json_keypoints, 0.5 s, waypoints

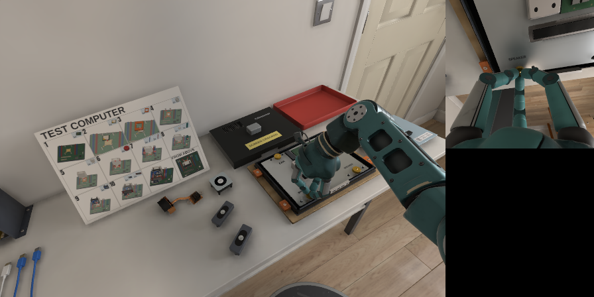R 280 153 55, -1 -1 -100, 13 -99 1, 5, tips 0 -11 153, 10 6 152, -9 5 152. Base. Camera -114 183 559, 65 36 -67, 37 -92 -13
{"arm": {"points": [280.8, 153.6, 175.2, 278.5, 165.2, 55.1, 281.8, 140.4, 55.3], "thumb": [0.0, -11.0, 152.6], "index": [9.6, 5.5, 152.2], "middle": [-9.0, 5.2, 152.3]}, "base": [0.0, 0.0, 0.000]}

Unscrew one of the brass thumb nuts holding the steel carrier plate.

{"arm": {"points": [280.3, 153.0, 175.1, 288.5, 161.8, 55.0, 270.5, 143.7, 55.1], "index": [10.1, 5.8, 152.9], "middle": [-9.5, 5.3, 152.5]}}
